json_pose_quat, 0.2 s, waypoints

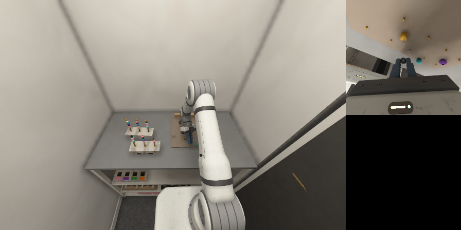R 476 7 895, -63 -15 -76, 52 -81 -27, 14. Base. Camera 6 148 1617, 72 -2 -69, -3 -100 0
{"arm": {"position": [0.476, 0.007, 0.895], "rotation": [0.036, -0.886, -0.306, 0.346], "gripper": 0.014}, "base": [0.000, 0.000, 0.000]}

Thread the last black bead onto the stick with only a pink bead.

{"arm": {"position": [0.463, 0.037, 0.892], "rotation": [0.153, -0.885, -0.349, 0.267], "gripper": 0.012}}
